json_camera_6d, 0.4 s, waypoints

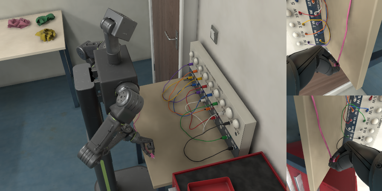R 44 318 1723, 39 92 -7, 86 -33 38, 2, tips 13 28 104, 13 50 105, 6 37 54, -8 35 48, -18 34 43. L -72 -29 2118, 0 -1 100, -100 0 0, 2, tips 12 -28 104, 13 -50 105, 5 -37 54, -8 -34 48, -18 -33 44. Base. Camera 1440, -6 -74 -67
{"right": {"position": [0.044, 0.318, 1.723], "rotation": [-0.325, 0.203, 0.924, 0.863, -0.335, 0.377], "gripper": 0.002, "thumb": [0.013, 0.028, 0.104], "index": [0.013, 0.050, 0.105], "middle": [0.006, 0.037, 0.054], "ring": [-0.008, 0.035, 0.048], "little": [-0.018, 0.034, 0.043]}, "left": {"position": [-0.072, -0.029, 2.118], "rotation": [-0.001, 1.000, 0.006, -1.000, -0.001, 0.000], "gripper": 0.002, "thumb": [0.012, -0.028, 0.104], "index": [0.013, -0.050, 0.105], "middle": [0.005, -0.037, 0.054], "ring": [-0.008, -0.034, 0.048], "little": [-0.018, -0.033, 0.044]}, "base": [0.000, 0.000, 0.000]}

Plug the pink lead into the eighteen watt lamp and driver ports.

{"right": {"position": [0.044, 0.316, 1.722], "rotation": [-0.335, 0.212, 0.918, 0.855, -0.342, 0.390], "gripper": 0.000, "thumb": [0.014, 0.041, 0.100], "index": [0.015, 0.037, 0.100], "middle": [0.006, 0.038, 0.053], "ring": [-0.008, 0.035, 0.048], "little": [-0.018, 0.034, 0.043]}, "left": {"position": [-0.072, -0.030, 2.116], "rotation": [-0.011, 1.000, 0.008, -1.000, -0.011, 0.008], "gripper": 0.000, "thumb": [0.014, -0.041, 0.100], "index": [0.015, -0.037, 0.101], "middle": [0.005, -0.037, 0.053], "ring": [-0.008, -0.035, 0.047], "little": [-0.018, -0.034, 0.043]}, "base": [0.000, 0.000, 0.000]}
